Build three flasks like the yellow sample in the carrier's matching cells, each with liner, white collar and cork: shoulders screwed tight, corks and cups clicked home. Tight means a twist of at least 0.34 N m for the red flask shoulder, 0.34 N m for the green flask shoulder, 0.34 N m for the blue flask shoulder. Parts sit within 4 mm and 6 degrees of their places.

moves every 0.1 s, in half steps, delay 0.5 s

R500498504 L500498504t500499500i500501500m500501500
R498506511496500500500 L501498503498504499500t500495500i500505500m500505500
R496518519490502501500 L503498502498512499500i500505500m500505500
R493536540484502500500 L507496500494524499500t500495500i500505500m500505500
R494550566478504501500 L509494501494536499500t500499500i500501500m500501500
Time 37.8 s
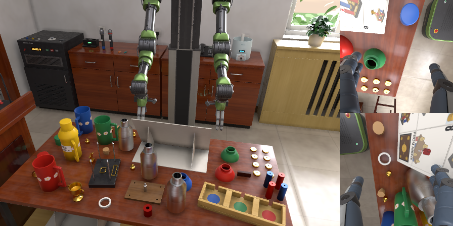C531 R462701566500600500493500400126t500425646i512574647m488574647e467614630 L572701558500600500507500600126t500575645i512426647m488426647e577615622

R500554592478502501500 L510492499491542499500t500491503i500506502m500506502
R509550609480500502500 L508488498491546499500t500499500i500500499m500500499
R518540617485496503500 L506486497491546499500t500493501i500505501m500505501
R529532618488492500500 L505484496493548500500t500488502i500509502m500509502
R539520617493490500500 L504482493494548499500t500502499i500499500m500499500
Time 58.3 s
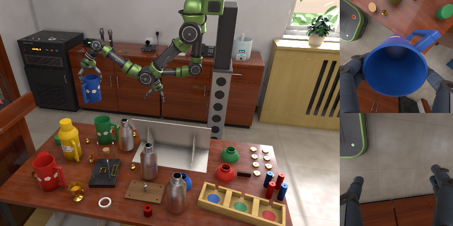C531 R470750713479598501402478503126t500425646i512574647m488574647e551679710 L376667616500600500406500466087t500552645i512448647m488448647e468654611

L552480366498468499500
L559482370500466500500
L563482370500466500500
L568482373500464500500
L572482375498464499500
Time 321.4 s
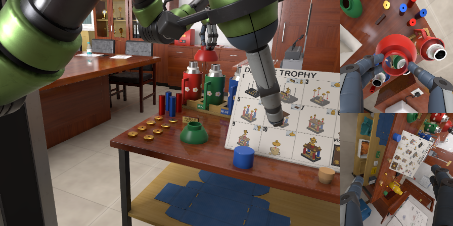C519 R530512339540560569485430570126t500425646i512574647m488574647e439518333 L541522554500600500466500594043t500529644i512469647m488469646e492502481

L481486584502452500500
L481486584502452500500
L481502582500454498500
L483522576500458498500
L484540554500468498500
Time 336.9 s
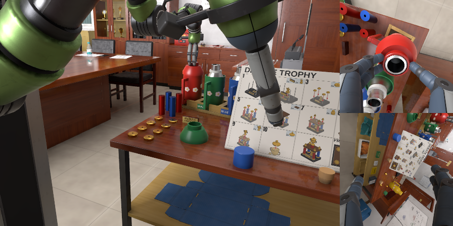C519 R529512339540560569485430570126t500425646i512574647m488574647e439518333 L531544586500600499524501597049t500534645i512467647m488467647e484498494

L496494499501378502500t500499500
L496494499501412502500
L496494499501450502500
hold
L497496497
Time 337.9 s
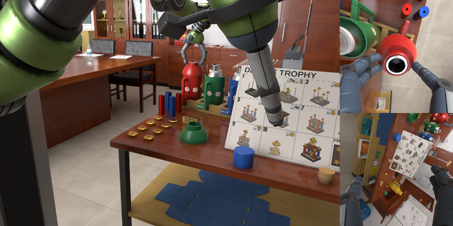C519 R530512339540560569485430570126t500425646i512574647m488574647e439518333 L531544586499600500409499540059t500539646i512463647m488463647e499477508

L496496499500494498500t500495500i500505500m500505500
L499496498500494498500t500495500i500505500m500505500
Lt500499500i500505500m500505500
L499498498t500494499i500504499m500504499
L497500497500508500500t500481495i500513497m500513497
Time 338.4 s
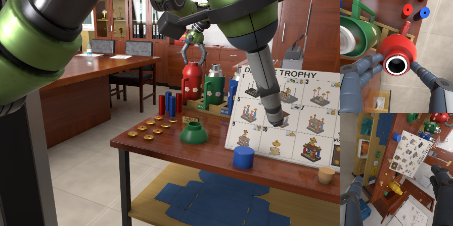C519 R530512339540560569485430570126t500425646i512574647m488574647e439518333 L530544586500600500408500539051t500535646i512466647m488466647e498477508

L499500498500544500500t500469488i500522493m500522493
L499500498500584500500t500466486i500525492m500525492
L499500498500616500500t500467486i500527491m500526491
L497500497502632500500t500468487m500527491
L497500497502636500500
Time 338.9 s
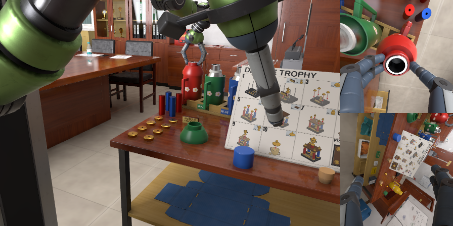C519 R530512339540560569485430570126t500425646i512574647m488574647e439518333 L531544586501600500407501536045t500533646i512470647m488470647e498476508

L497500497502636499500
L498500500502636499500
L498500500502630499500
L498498501502594499500
L498498500502554499500
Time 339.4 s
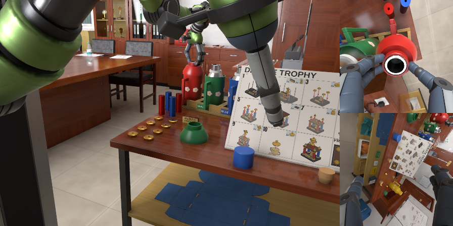C519 R529512339540560569485430570126t500425646i512574647m488574647e439518333 L531544586500600498446502584042t500529644i512471647m488470646e493488501

hold
hold
hold
hold
L499498498500498498500t500483496i500514497m500514497
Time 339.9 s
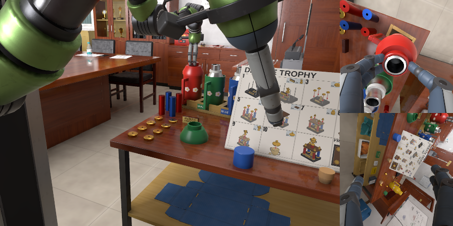C519 R529512339540560569485430570126t500425646i512574647m488574647e439518333 L531544586499600499527501596042t500529645i512471647m488470646e484497495

L499498498500496498500t500499500i500501500m500501500
L499498498500494500500t500501500i500499500m500499500
L499500498500488500500t500502500i500497500m500497500
L499500498500456500500t500503500i500496500m500496500
L497498497500418500500t500505500i500493500m500494500
L496496499500388500500t500506500
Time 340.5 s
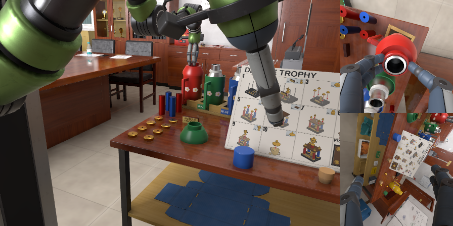C519 R530512339540560569485430570126t500425646i512574647m488574647e439518333 L531544586500600499532501595043t500530645i512470647m488470646e483498494

L496494499502376500500t500505500i500496500
L498496500502372500500t500503500i500499500
L498494501501372502500t500500501
L498494501501372502500t500499500
L498494500501378502500t500499500
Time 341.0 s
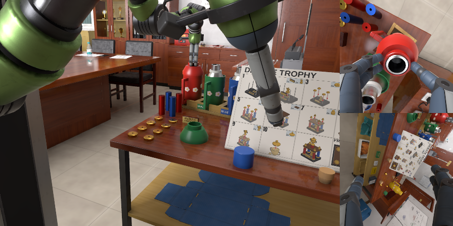C519 R530512339540560569485430570126t500425646i512574647m488574647e439518333 L531545585500600498504502600055t500536645i512465647m488465647e485497495

L496494499501412502500
L494494499501450502500
hold
hold
hold
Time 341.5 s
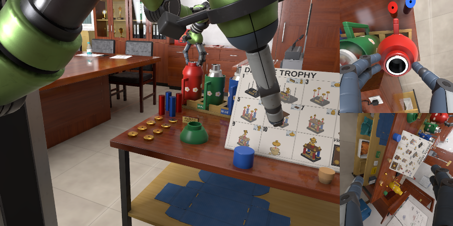C519 R530512339540560569485430570126t500425646i512574647m488574647e439518333 L531544586501600499425502566059t500539645i512463647m488463647e494487502

L499498498
Lt500495500i500505500m500505500
L500498498499498498500
L499498498499496498500t500495500i500505500m500505500
L498498500498494500500t500495500i500505500m500505500
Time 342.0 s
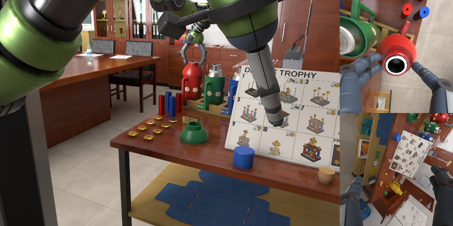C519 R529512339540560569485430570126t500425646i512574647m488574647e439518333 L530544586500600500408500540059t500539645i512463647m488463647e498477507

L496498499500494500500t500500501i500505500m500505500
L499498498500494500500t500501500i500505500m500505500
L499498498i500502500m500501500
Lt500486497i500508498m500508498
L496500499500524500500t500473491i500517495m500517495
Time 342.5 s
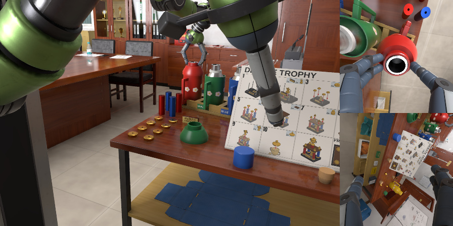C519 R530512339540560569485430570126t500425646i512574647m488574647e439518333 L531544586501600499408501539050t500534645i512467647m488467647e498477508

L496500499500566500500t500465486i500524492m500525492
L499500498500604500500i500525492
L499498498500626500500i500527491m500526491
L499498498502632500500t500469488
L497498497502636499500
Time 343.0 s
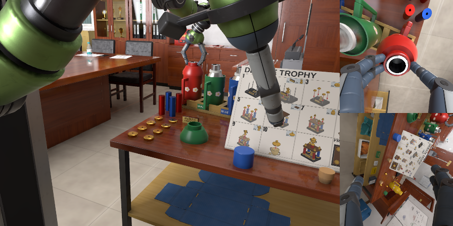C519 R530512339540560569485430570126t500425646i512574647m488574647e439518333 L531544586501600499407501536045t500533645i512471647m488471646e499475509

L497498497502636499500
L498498500502636499500
L498498500502612499500
L498498501502572499500
hold
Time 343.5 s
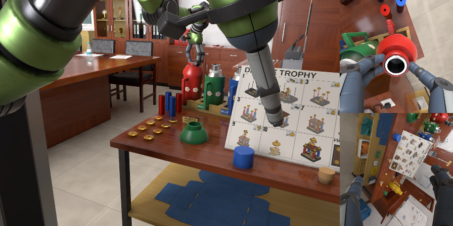C519 R529512339540560569485430570126t500425646i512574647m488574647e439518333 L531544586500600498455502589042t500530644i512471647m488471646e492489500

hold
hold
hold
L499498498502498499500t500476492i500521494m500520494
L499498498502496499500t500492498i500507499m500507499
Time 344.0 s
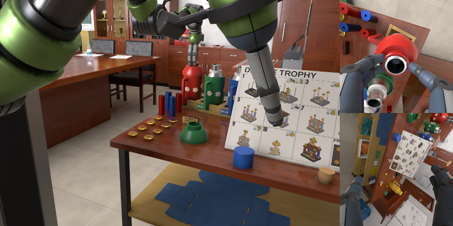C519 R529512339540560569485430570126t500425646i512574647m488574647e439518333 L531545586499600499530501595042t500530644i512471646m488471646e484497495

Lt500501500i500499500m500499500
L499498498500488500500t500502500i500498500m500498500
L499498498500456500500t500502500i500497500m500497500
L499498498500418500500t500503500i500496500m500496500
L497496497500388500500t500506501i500493500m500494500
L496496499502376500500t500507501i500495500
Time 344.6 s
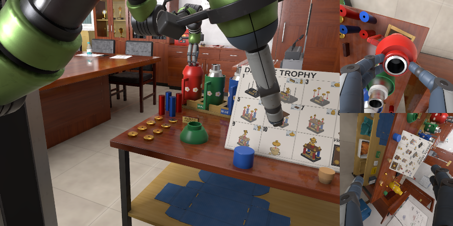C519 R529512339540560569485430570126t500425646i512574647m488574647e439518333 L531545586499600499531501595044t500531644i512471647m488470646e483498495

L496496499502372500500
L498496501502370500500t500501500
L498496501501370502500t500498500
L496494499501378502500t500498500
L496494499501412502500
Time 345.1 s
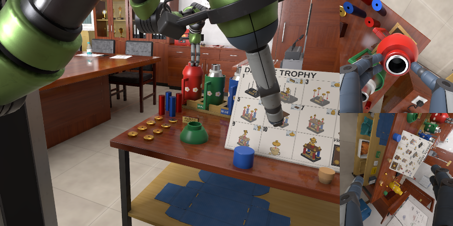C519 R530512339540560569485430570126t500425646i512574647m488574647e439518333 L531545585500600498487502599056t500537645i512465647m488465646e487496495

hold
L497496497500482500500
hold
hold
hold
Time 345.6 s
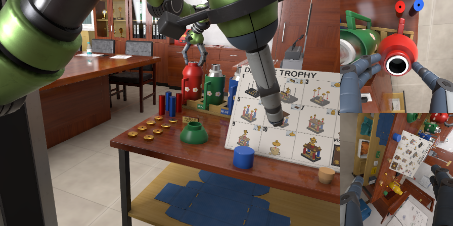C519 R530512339540560569485430570126t500425646i512574647m488574647e439518333 L531545586501600499415501552059t500539645i512463647m488463646e496482504

L496498499500498500500t500495500i500505500m500505500
L496498499500496502500
Lt500495500i500505500m500505500
L497496497500494500500t500495500i500505500m500505500
L497496497500494500500t500495500i500505500m500505500
Lt500499500i500505500m500505500
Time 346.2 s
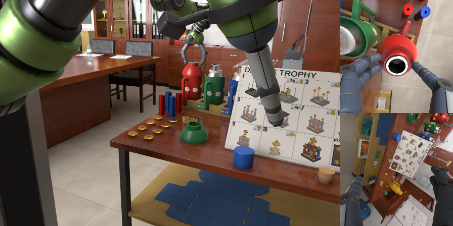C519 R529512339540560569485430570126t500425646i512574647m488574647e439518333 L531544586501600500408501540059t500539645i512463647m488463646e498477508

Lt500499500i500501500m500501500
L497500497500508500500t500486497i500510498m500510498
L498500500500544498500t500473491i500519494m500519495
L499500498500584498500t500466486i500526491m500526492
L499500498500616498500
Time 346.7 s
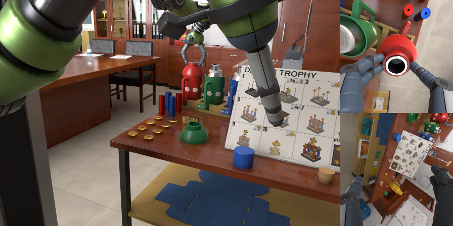C519 R530512339540560569485430570126t500425646i512574647m488574647e439518333 L530545586500600500407500537047t500533646i512469647m488469647e499475508

L497498497502630500500t500468487i500527491m500527491
L497498497502636500500
L497498497502636500500
L498498500502636499500
L498498500502628499500
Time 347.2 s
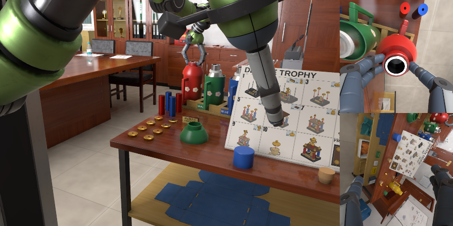C519 R530512339540560569485430570126t500425646i512574647m488574647e439518333 L531545586501600499415501553043t500530645i512470647m488470647e497480506

L498498501502594499500
hold
hold
hold
L499498498500502498500
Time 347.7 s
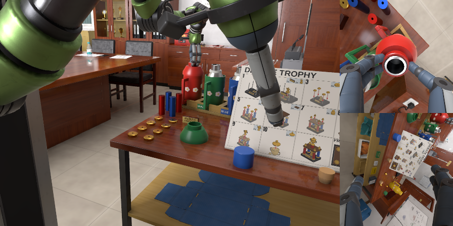C519 R530512339540560569485430570126t500425646i512574647m488574647e439518333 L531545586499600498491501600043t500530644i512470647m488470646e487495496

hold
hold
hold
L499498498500498498500t500484496i500514497m500514497
L499498498500496500500t500501500i500501500m500501500
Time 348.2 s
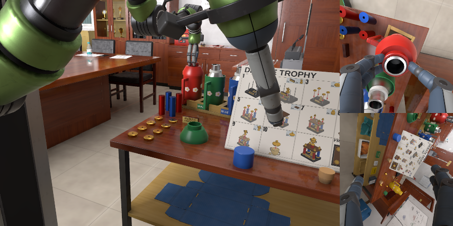C519 R530512339540560569485430570126t500425646i512574647m488574647e439518333 L531545586499600500532501595043t500530644i512470647m488470646e483498494

L499498498500494500500t500501500i500499500m500499500
L499498498502488500500t500502500i500497500m500497500
L499498498500456500500t500502500i500496500m500496500
L497498497500418500500t500505500i500493500m500494500
L497496497500388500500t500506500
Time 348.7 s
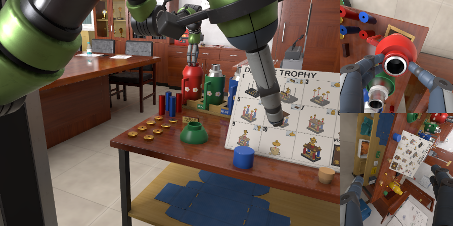C519 R530512339540560569485430570126t500425646i512574647m488574647e439518333 L531545586500600499532501595043t500531645i512470647m488470647e483498494

L496494499502376500500t500506501i500496500
L498494500502372500500t500502501
L498494501501372502500
L498494501501372502500
L496494499501378502500t500499500
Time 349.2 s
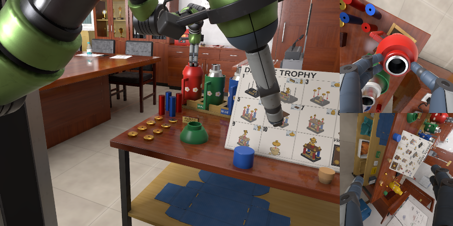C519 R530512339540560569485430570126t500425646i512574647m488574647e439518333 L531545586500600499504501600054t500536645i512465647m488465647e485497495

L496494499501412502500
L494494499501450502500
hold
L497496497
hold
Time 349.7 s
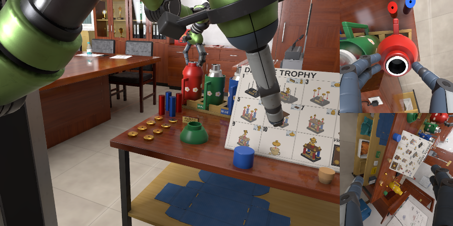C519 R530512339540560569485430570126t500425646i512574647m488574647e439518333 L531545586501600499425501566060t500539646i512462647m488463647e494486502

hold
L499498498500498498500t500495500i500505500m500505500
L500498498500496498500
L499498498500494498500t500495500i500505500m500505500
L499496498t500495500i500505500m500505500
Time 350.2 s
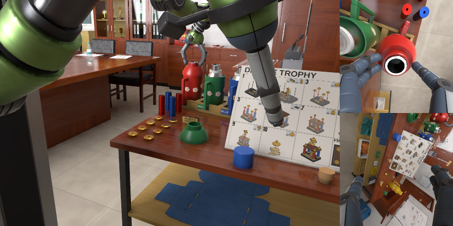C519 R529512339540560569485430570126t500425646i512574647m488574647e439518333 L530544586499600500408499540059t500539646i512462647m488463647e498477508

L499496498500494500500t500499500i500505500m500505500
Li500505500m500505500
L499498498i500501500m500500499
L497500497500508498500t500486496i500508498m500508498
L496500499499544498500t500473491i500517495m500517495
L496500499499584498500t500464486i500525492m500525493
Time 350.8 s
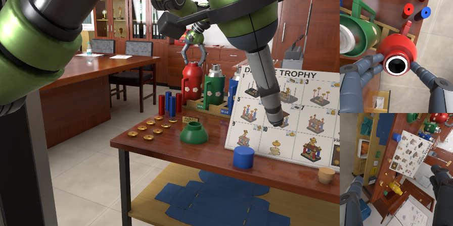C519 R530512339540560569485430570126t500425646i512574647m488574647e439518333 L531544586500600500407500538049t500534646i512468647m488468647e499476508

L499498498500616500500t500467487m500525492
L499498498502630500500i500526491m500526492
L499498498502636500500
L499498498502636500500t500469488
L499498498502636499500
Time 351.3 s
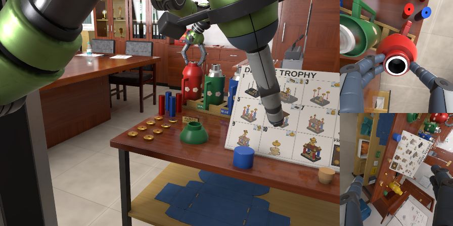C519 R530512339540560569485430570126t500425646i512574647m488574647e439518333 L531545586501600500409501541044t500532645i512471647m488470646e498477507

L498498500502628499500
L496498501502592499500
L498498501502552499500
hold
hold
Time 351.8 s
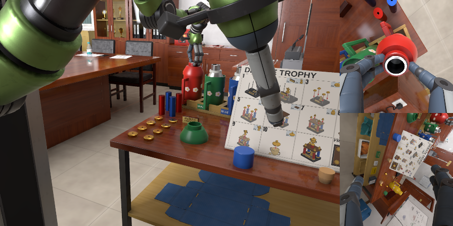C519 R530512339540560569485430570126t500425646i512574647m488574647e439518333 L531545586500600498473502596043t500531644i512471646m488470646e489493497

hold
hold
L497498497500498498500t500484496i500514497m500514497
L497498497500496498500t500499500i500501500m500501500
L497498497502494500500t500501500i500499500m500499500
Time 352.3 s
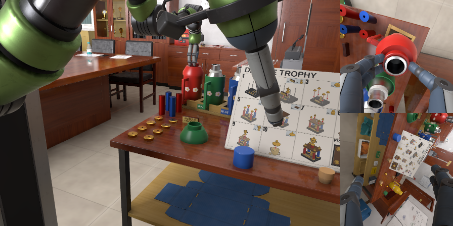C519 R529512339540560569485430570126t500425646i512574647m488574647e439518333 L531545586499600499532501595043t500531644i512471646m488470646e484497495

L499498498502488500500t500502500i500497500m500497500
L499498498500456500500t500503500i500496500m500497500
L499498498500418500500t500505500i500494500m500494500
L497496497500388500500t500506500m500495500
L496496499502376500500t500504501
L498496500502372500500t500501501
